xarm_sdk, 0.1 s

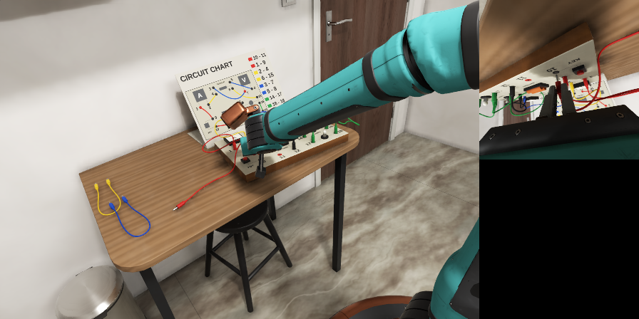R 594 217 836, 77 -5 -64, 7 100 0, 10. Base. Camera -186 347 1298, 85 -7 -52, -17 -97 -15
arm.set_servo_cartesian([594.1, 217.0, 836.3, -179.8, 50.3, 176.2])
arm.set_gripper_position(78)
base.move(0.0, 0.0, 0.0)

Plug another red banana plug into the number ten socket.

arm.set_servo_cartesian([594.3, 217.1, 830.2, -179.7, 50.2, 176.2])
arm.set_gripper_position(0)
base.move(-0.2, 0.2, 0.0)
